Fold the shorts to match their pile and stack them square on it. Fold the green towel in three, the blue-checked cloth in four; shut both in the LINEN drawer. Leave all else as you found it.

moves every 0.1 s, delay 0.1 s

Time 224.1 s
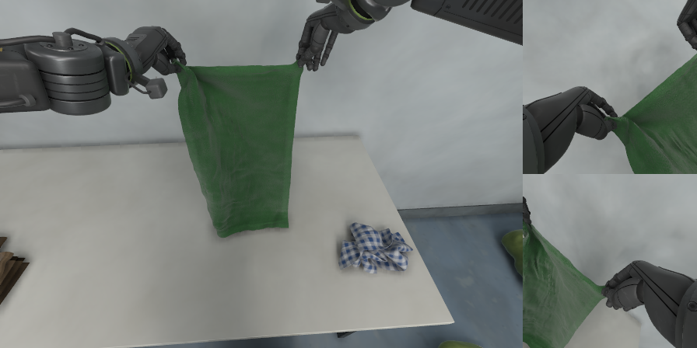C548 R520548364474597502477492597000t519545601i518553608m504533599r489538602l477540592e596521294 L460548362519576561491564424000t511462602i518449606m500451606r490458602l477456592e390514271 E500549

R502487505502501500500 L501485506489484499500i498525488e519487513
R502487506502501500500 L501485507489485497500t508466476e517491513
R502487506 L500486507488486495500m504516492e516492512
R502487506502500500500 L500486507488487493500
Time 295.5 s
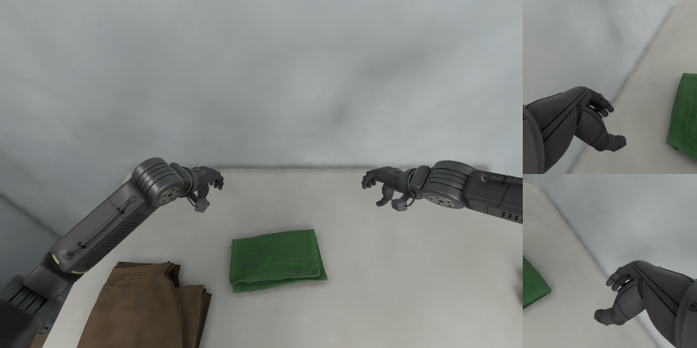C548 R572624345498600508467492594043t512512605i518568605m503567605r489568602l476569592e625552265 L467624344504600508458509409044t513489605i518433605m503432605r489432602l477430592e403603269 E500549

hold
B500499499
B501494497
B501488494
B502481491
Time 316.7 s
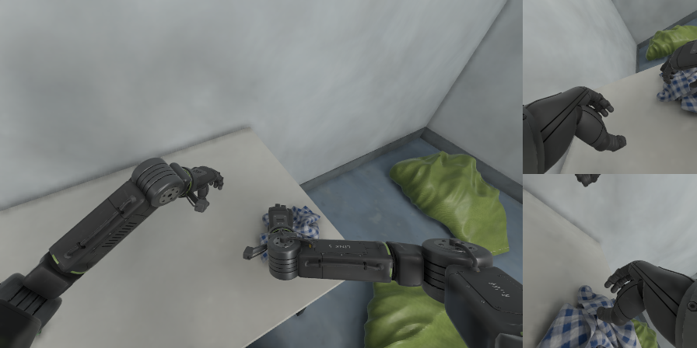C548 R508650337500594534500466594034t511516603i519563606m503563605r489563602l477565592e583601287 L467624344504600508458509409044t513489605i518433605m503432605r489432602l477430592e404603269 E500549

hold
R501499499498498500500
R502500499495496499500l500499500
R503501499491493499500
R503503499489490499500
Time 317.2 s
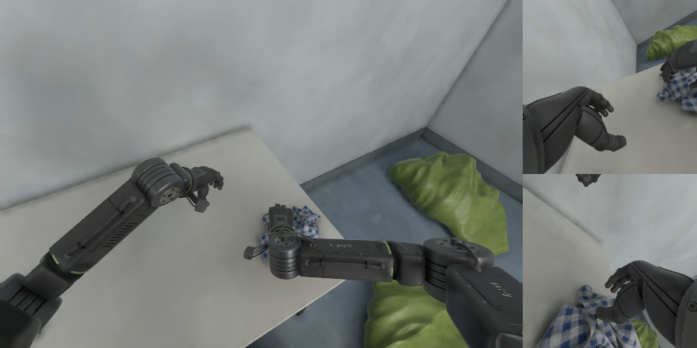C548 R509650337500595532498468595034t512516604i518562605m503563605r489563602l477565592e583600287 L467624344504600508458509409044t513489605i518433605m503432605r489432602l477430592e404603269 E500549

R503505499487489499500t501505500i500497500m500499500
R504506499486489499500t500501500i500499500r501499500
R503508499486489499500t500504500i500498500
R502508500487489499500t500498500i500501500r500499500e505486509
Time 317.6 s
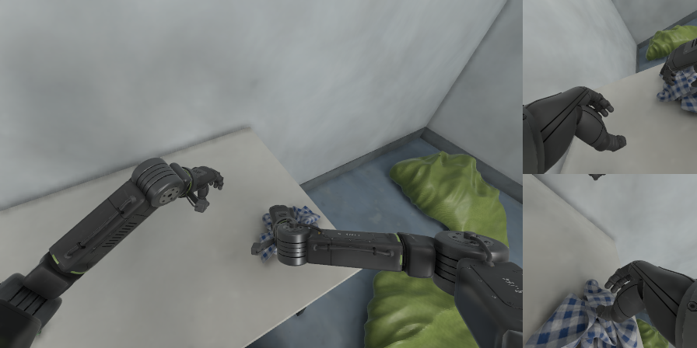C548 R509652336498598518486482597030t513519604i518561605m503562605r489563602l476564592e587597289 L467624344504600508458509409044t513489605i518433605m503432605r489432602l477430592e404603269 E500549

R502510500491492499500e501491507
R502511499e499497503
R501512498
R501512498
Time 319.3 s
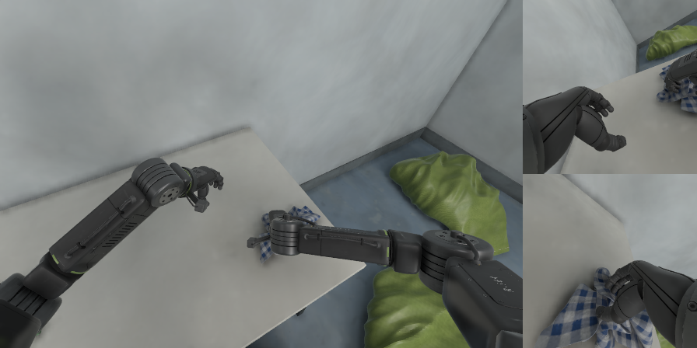C548 R509659336499600502498498600032t512517604i518562605m503562605r489562602l476564592e581599290 L467624344504600508458509409044t513489605i518433605m503432605r489432602l477430592e404603269 E500549

R494499498498517500500e478465537
R497499499498518500500e474450545
R501499502498518499500t500502500i500499500m500499500r500499500l500498500e472448542
R503498503498515499500t500505500i500497500r500495500l500494500e477463527
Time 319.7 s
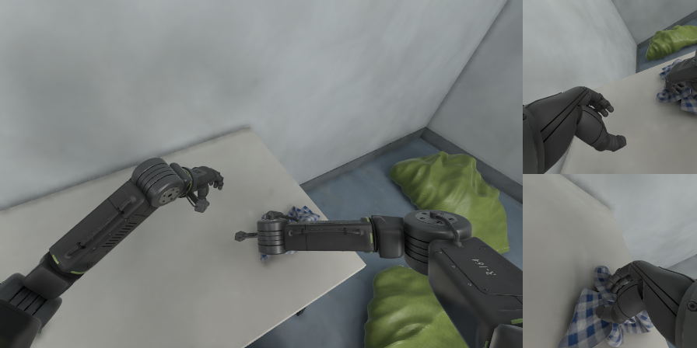C548 R506660335499600500519500598032t512517604i518562605m503562605r489562602l476564592e574591299 L467624344504600508458509409044t513489605i518433605m503432605r489432602l477430592e404603269 E500549

R502498502499511500500t500502500i500498500m500498500r500497500l500498500e483477516
Rt500506499i500497500r500495500l500496500
R501499500t501516496i499492498m500495499r500496500l501496500e492490506
R501499501t500502500i500497500m500496500r500499500l501498500e495491505
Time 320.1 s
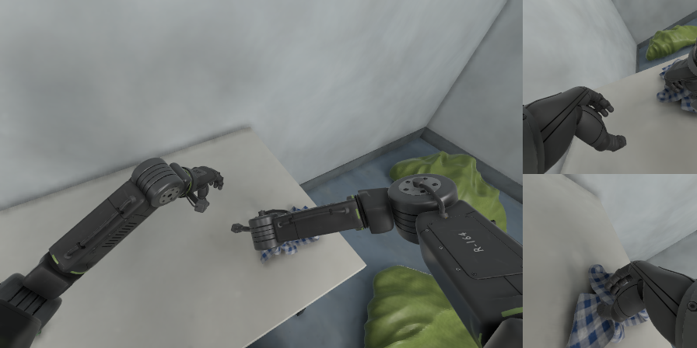C548 R507659336499600499534501594026t513521604i518559605m503560605r489558602l476560592e568581306 L467624343504600508458509409044t513489605i518433605m503432605r489432602l477430592e404603269 E500549

R502499502t501508498i500494499m500497499r500497500l500497500e495491505
R502499502t502520491i500488496m500493498r500496500l500497500e496492504
R502500502t505534481i499480492m501490496l500496500e496492504
Ri499484493m501490497r500497500l500497500e495492504
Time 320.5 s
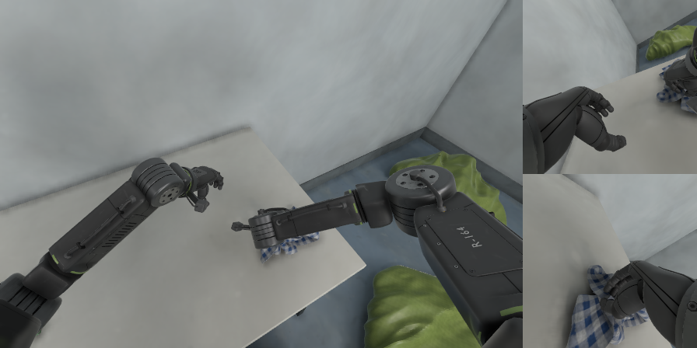C548 R508659337499600499534501594005t514535601i518550603m503555604r489554602l477556592e566578308 L467624343504600508458509409044t513489605i518433605m503432605r489432602l477430592e404603269 E500549

R501499501501500499500t504518489i499485494m500493498r500497500l500496500
R501499500502500499500t504517489i500484493m500492498r500496500l500496500
R501499500503500499500t504518489i501483493l500496500
R502500500503500499500t505519488i502481492m501492497r500497500l500497500
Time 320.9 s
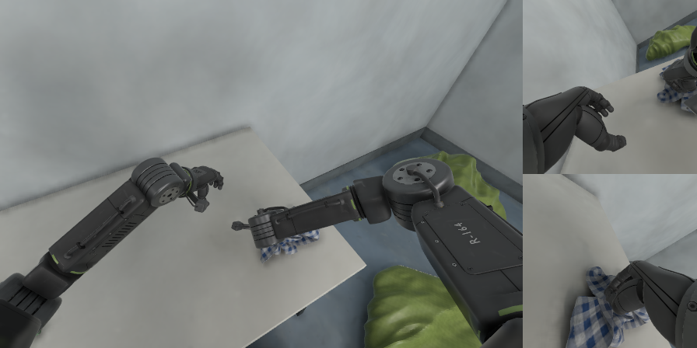C548 R508659337500600500534500594000t513545597i514548603m503549603r489549602l477551592e565576309 L467624343504600508458509409044t513489605i518433605m503432605r489432602l477430592e404603269 E500549

R502500500503500499500t504519487m501491496r500497500l500497500
R502500500503500499500t504520486i498480491m501490496r500497500l500497500
R501499500503500499500r500497500
Rt504521485i498480490
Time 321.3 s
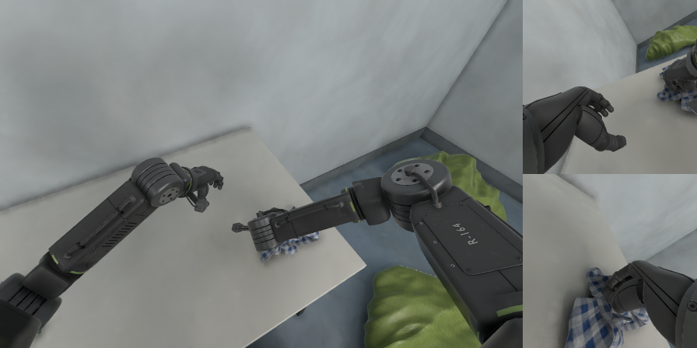C548 R508659338501600503534497594000t514545598i519547604m503548604r489546602l477547592e564576309 L467624343504600508458509409044t513489605i518433605m503432605r489432602l477430592e404603269 E500549

Rt504522484m500490495l500499500
Ri499479489r500499500
hold
Rt505522484i499479489l500499500
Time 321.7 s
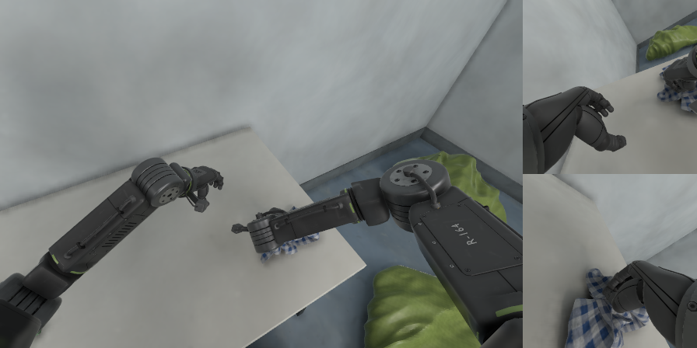C548 R508659338502600505534495594000t513545598i517547604m502547604r489544603l476545592e564576308 L467624343504600508458509409044t513489605i518433605m503432605r489432602l477430592e404603269 E500549

Ri498480490r500499500
hold
Rt506522484m502490496
hold
Rt506523484i498480489l501499500
Ri498479489m502489495r500499500
hold
Rt505524482l500499500
R501499499t505524482m501488494
R502495500500498500500e501493502
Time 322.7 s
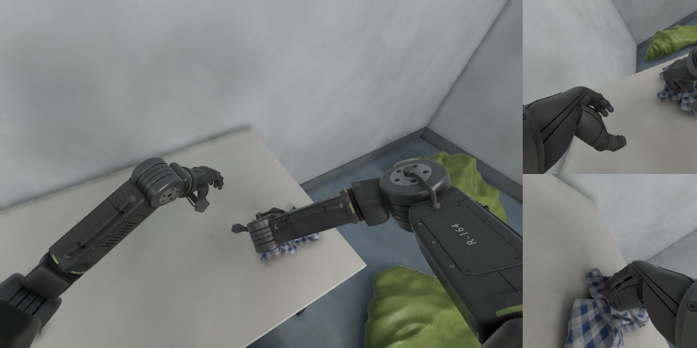C548 R508659338502600505534495594000t513546599i518546605m503547605r489542603l477543592e564576308 L467624343504600508458509409044t513489605i518433605m503432605r489432602l477430592e404603269 E500549

R503489501500495500500
R505482503500491500500
R507478504500488500500
R509477506501486500500
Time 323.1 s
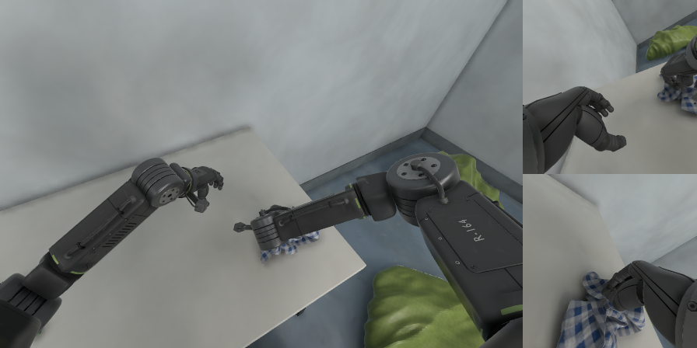C548 R509655339502600505527495596000t513546599i519546605m504547605r489542603l477543592e566573309 L467624343504600508458509409044t513489605i518433605m503432605r489432602l477430592e404603269 E500549

R511478507501485500500
R512480508501485500500e521476500
R514481509501484500500
R516483510501484500500
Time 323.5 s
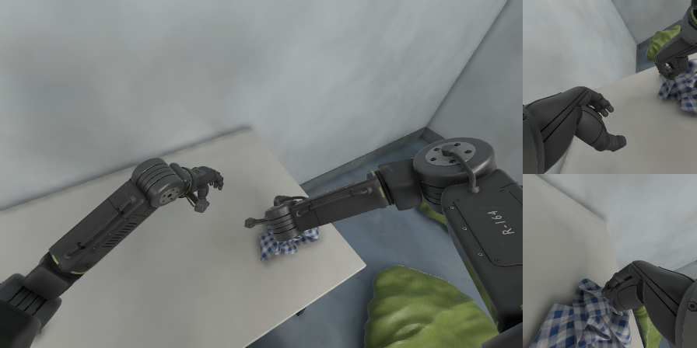C548 R513648342501600506509494599000t513546599i519546605m504547605r489542603l477543592e573566310 L467624343504600508458509409044t513489605i518433605m503432605r489432602l477430592e404603269 E500549

R519484511501484500500
R521486512501484500500e530486490
R523487512501484500500e534491486
R522489512501485501500
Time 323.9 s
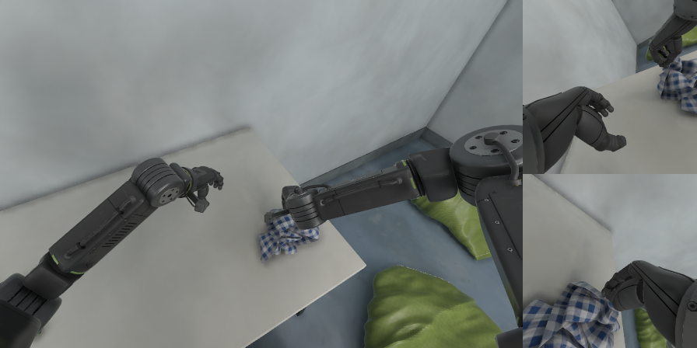C548 R519643346500600507489493599000t513546599i519546605m504547605r489542603l477543592e582559308 L467624343504600508458509409044t513489605i518433605m503432605r489432602l477430592e404603269 E500549

R520491511501487501500
R517494508501490500500
R513496506501493500500
R507498503
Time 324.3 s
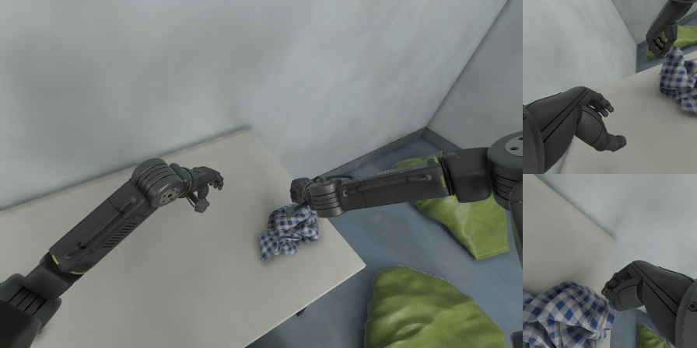C548 R525640350498600508476492597000t513546599i519546605m504547605r489542603l477543592e591556304 L467624343504600508458509409044t513489605i518433605m503432605r489432602l477430592e403603269 E500549

hold
R501499500500499500500
R500499499
hold
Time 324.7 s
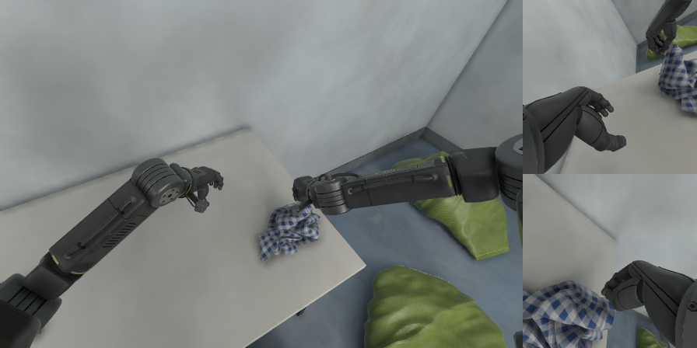C548 R527640351498600508472491596000t513546599i519546605m504547605r489542603l477543592e593555303 L467624343504600508458509409044t513489605i518433605m503432605r489432602l477430592e403603269 E500549

hold
L504504492500499500500
L508509484500498500500t500499500m500501500r500501500l500501500
L514516474499497500500
L519520468499496501500m501500500
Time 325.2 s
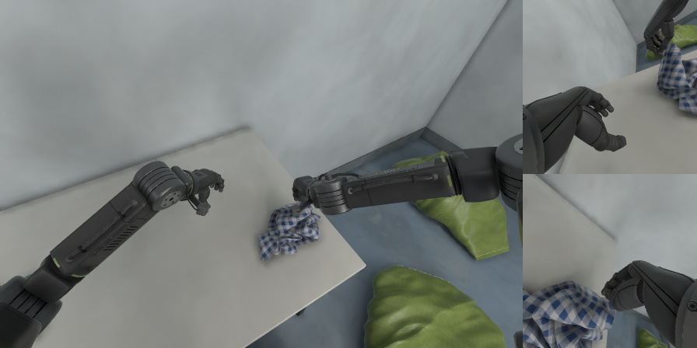C548 R527640351498600508472491596000t513546599i519546605m504547605r489542603l477543592e593555303 L468626341504600507459508409044t513489605i518433605m503433605r489432602l477430592e404604268 E500549

L523523465499495501500i500501500m500501500
L525525465499495501500i500501500m500500501r500501500l500501500
L525525468499495501500t500495499i500503500m500501500
L525525470498495501500t500499500i500501500m500501500r500501500
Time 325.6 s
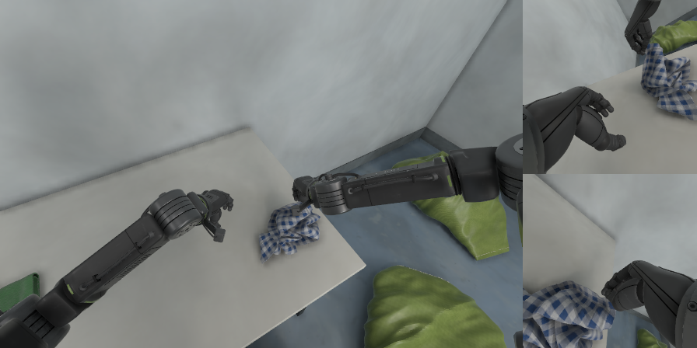C548 R527640351498600508472491596000t513546599i519546605m504547605r489542603l477543592e593555303 L476633330503600507464507407042t513488605i518433605m503433605r489433602l477431592e408610262 E500549

L527525473498495501500t500495500i500502500m500502500r500501500
L528525475498495501500t499500500i500501500m500501500l500501500
L532524479498496500500t500501500
L535523483497496500500t500502500r500501500
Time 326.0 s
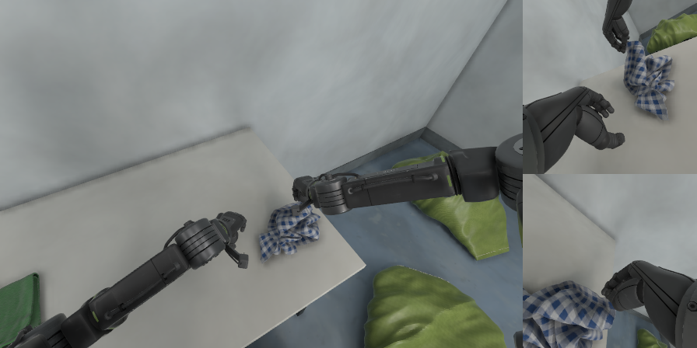C548 R527640351498600508472491596000t513546599i519546605m504547605r489542603l477543592e593555303 L484641322501600505469505405037t513485605i518435605m503435605r489434602l477432592e416617256 E500549

L535522488497496501500
L533518492498497501500
L527514494498497501500
L520510496
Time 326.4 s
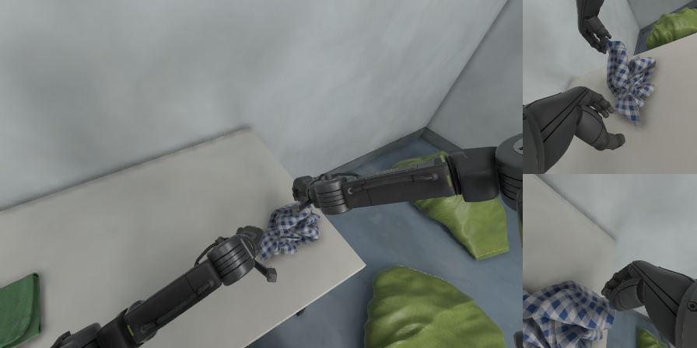C548 R527640351498600508472491596000t513546599i519546605m504547605r489542603l477543592e593555303 L496650317500600501474501403038t513486604i518436605m503435605r489434602l476433592e427622255 E500549

L511506497
hold
hold
hold
